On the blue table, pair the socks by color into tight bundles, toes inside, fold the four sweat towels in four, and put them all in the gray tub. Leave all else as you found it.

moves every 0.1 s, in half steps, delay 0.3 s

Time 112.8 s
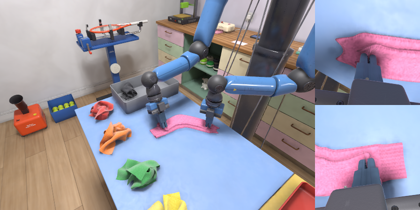C538 R505647396526588461417500445002e552584467 L559652399500600500410500544002e639589396

R494474489
R491472486
R490480485
R490490485
R488508486
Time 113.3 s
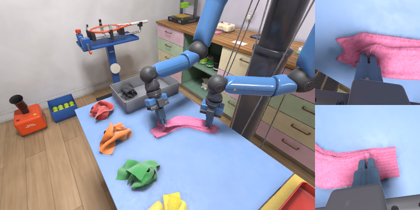C538 R504640393526588461417500445002e551584466 L559652399500600500410500544002e639589396

R488522489
R497528497
R506526503
R510524507
R513522510
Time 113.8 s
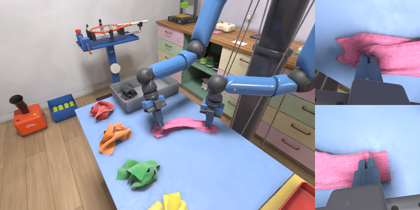C538 R502643390527588461417501444002e548582463 L559652399500600500410500544002e639589396

R514520511
R516516512
R513512510
R511510508
hold
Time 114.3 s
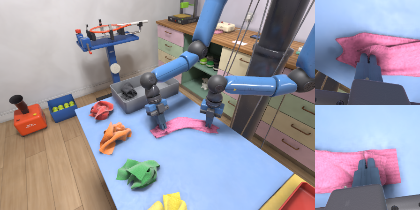C538 R506649393527588461417500445002e551584466 L559652399500600500410500544002e639589396

hold
L500504500
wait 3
R494498497
R489494495
R486494492
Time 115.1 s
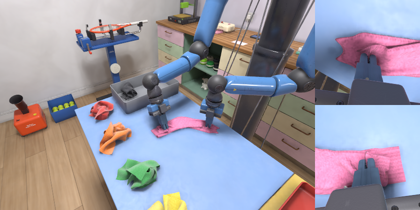C538 R507650394526588461417500445002e552584467 L559652400500600500410500544002e639589396

R486494492500500500510
R487496493500500500506
R489500495500500500514
R490502496
R493502496500500500510
